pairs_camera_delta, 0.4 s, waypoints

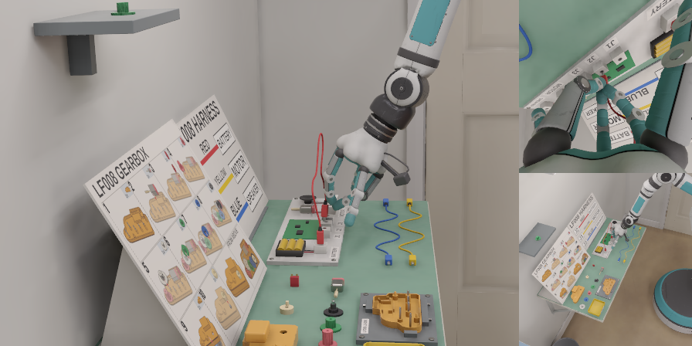R 138 50 1642, -52 81 29, -84 -54 0, 0, tips 0 -13 148, 112 -37 129, 3 -1 141, -8 1 144, -113 -37 129. Camera 521, -4 -97 -24

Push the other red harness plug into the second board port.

position x=+0 y=-6 z=-2 rotation rx=+0.0 ry=+0.1 rz=-0.1 grip=+6 thumb thumb_x=+0 thumb_y=+1 thumb_z=-1 index index_x=-1 index_y=+0 index_z=+1 middle middle_x=+3 middle_y=+10 middle_z=+5 ring ring_x=+1 ring_y=+8 ring_z=+2 little little_x=+0 little_y=+1 little_z=+0
